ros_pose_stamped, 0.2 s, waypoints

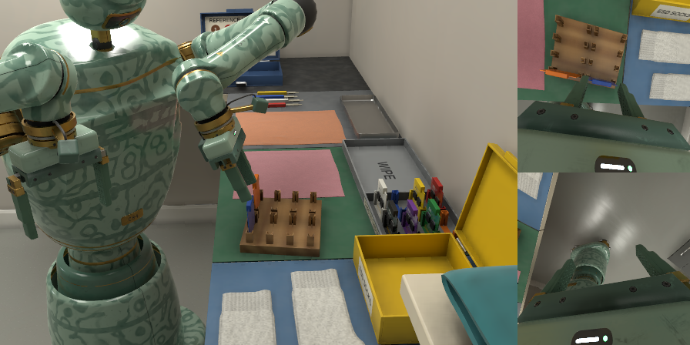R 417 -257 185, 0 0 -100, -2 -100 0, 110. L 479 58 120, 31 23 -92, 58 -81 -1, 54. Base. Camera 1088 -557 595, -61 65 -46, 74 68 -2
right_pose: {position: {x: 0.4170, y: -0.2571, z: 0.1851}, orientation: {x: -1.000, y: 0.008, z: 0.000, w: 0.002}}
right_gripper: {position: 0.1100}
left_pose: {position: {x: 0.4788, y: 0.0583, z: 0.1204}, orientation: {x: -0.934, y: -0.300, z: -0.184, w: 0.063}}
left_gripper: {position: 0.0540}
base: {forward: 0.0000, left: 0.0000, turn_left: 0.000}

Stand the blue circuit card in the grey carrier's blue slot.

right_pose: {position: {x: 0.4169, y: -0.2573, z: 0.1852}, orientation: {x: -1.000, y: 0.009, z: 0.000, w: 0.002}}
left_pose: {position: {x: 0.4765, y: 0.0574, z: 0.1109}, orientation: {x: -0.934, y: -0.300, z: -0.185, w: 0.064}}
base: {forward: 0.0000, left: -0.0001, turn_left: 0.000}
